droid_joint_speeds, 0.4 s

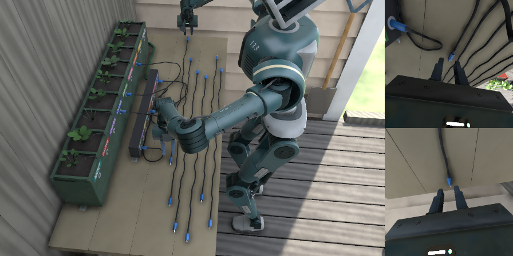R joints 91 70 -122 76 -102 63 -81, 437 -583 872, 1 -31 -95, 100 8 -1, 26. L joints 87 41 -115 104 -104 82 -13, 415 247 873, -5 30 -95, -98 -18 -1, 26. Torso joints 448. Base. Camera 214 1028 1961, 8 -64 -76, -99 -12 -1

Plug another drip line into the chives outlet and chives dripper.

[-0.04, -0.04, 0.00, -0.04, 0.02, -0.02, 0.04, 0.77, -0.02, 0.01, -0.02, 0.01, -0.04, -0.03, -0.05, 0.79, 0.000, 0.000, 0.000, 0.000]
